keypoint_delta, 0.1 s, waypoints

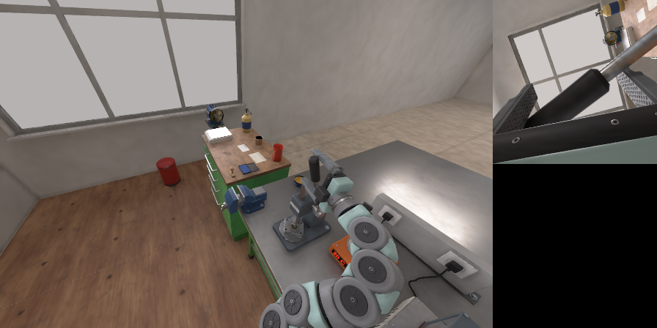R 214 345 432, -23 1 97, -8 100 -2, 110. Base. Camera 875, 0 61 79, 100 0 0

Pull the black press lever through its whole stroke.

R463529483445501482497491502 B500500500
